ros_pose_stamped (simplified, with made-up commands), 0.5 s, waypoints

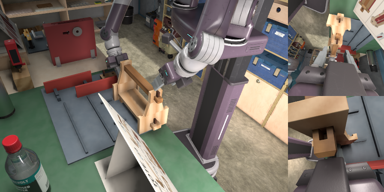R 416 13 71, -13 60 -79, 97 23 1, 6. L 346 296 252, 14 -57 -81, 98 22 1, 56. Camera 594 811 656, -26 -73 -63, -95 30 4
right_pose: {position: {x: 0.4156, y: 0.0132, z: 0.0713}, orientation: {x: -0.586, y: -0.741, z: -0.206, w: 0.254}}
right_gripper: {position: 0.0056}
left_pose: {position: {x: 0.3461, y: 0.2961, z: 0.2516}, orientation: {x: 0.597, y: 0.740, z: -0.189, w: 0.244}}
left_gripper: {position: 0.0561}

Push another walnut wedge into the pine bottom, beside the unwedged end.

right_pose: {position: {x: 0.4135, y: 0.0163, z: 0.0514}, orientation: {x: -0.590, y: -0.745, z: -0.195, w: 0.241}}
right_gripper: {position: 0.0001}
left_pose: {position: {x: 0.3474, y: 0.2963, z: 0.2511}, orientation: {x: 0.597, y: 0.741, z: -0.190, w: 0.243}}
